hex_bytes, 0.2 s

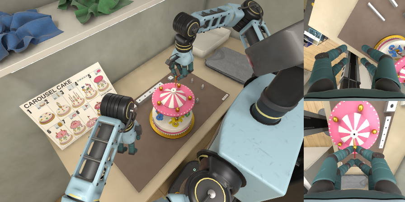R 97 489 522, 0 100 0, -70 0 72, 0, tips 19 -6 131, 19 8 131, -19 6 130, -19 -5 130. L -105 546 238, 0 100 0, 17 0 99, 32, tips 19 24 131, 19 -24 131, -19 -24 131, -19 24 131. Base. Camera 1664, -5 79 61, 100 6 0

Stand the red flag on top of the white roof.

7FC80080E800800800FFF800800800800800800800800800800800800800800800800800800B6B800800800800800800800800800800800800800800800
